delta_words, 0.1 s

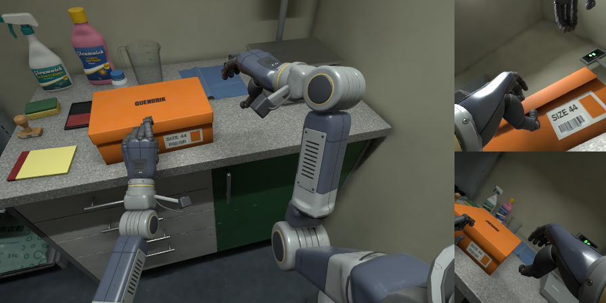R 20 298 484, -35 81 47, -48 -59 65, 60, tips 15 9 124, 21 84 126, 4 84 125, -12 85 122, -27 87 109. L -191 418 481, -4 7 100, -2 100 -7, 30, tips 16 -16 107, 16 -78 107, 6 -44 74, -10 -40 66, -22 -39 58. Camera 522, 0 72 69, 100 0 0

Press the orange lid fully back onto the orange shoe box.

R right 0t500501500i500500500m500500500r500500500l500500500 L left 7 up 7 near 26 tipaway 0 open 1t500500501i500500500m500500500r500500500l501500501
